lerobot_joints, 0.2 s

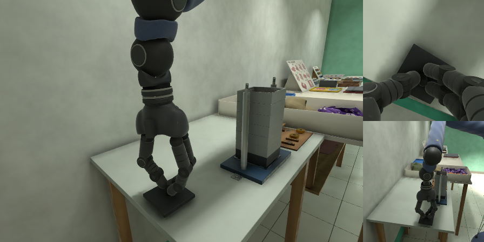R joints 107 13 -125 89 -59 18 -11, 815 -9 43, -3 0 -100, -100 5 3, 5, tips 0 -16 176, 15 9 177, -15 14 178. Torso joints 658. Camera 657 305 286, 34 -90 -29, -94 -33 -6
{"j1.pos": 106.8, "j2.pos": 12.9, "j3.pos": -125.3, "j4.pos": 89.4, "j5.pos": -59.0, "j6.pos": 18.3, "j7.pos": -11.4, "grip.pos": 3, "thumb_x.pos": 0.0, "thumb_y.pos": -16.3, "thumb_z.pos": 176.2, "index_x.pos": 15.2, "index_y.pos": 8.8, "index_z.pos": 177.1, "middle_x.pos": -15.2, "middle_y.pos": 13.7, "middle_z.pos": 177.9, "t1.pos": 657.8}

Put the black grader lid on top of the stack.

{"j1.pos": 109.3, "j2.pos": 14.5, "j3.pos": -124.6, "j4.pos": 91.5, "j5.pos": -60.2, "j6.pos": 19.5, "j7.pos": -11.3, "grip.pos": 2, "thumb_x.pos": 0.0, "thumb_y.pos": -14.6, "thumb_z.pos": 175.5, "index_x.pos": 15.2, "index_y.pos": 8.8, "index_z.pos": 177.0, "middle_x.pos": -15.2, "middle_y.pos": 11.6, "middle_z.pos": 177.1, "t1.pos": 657.7}
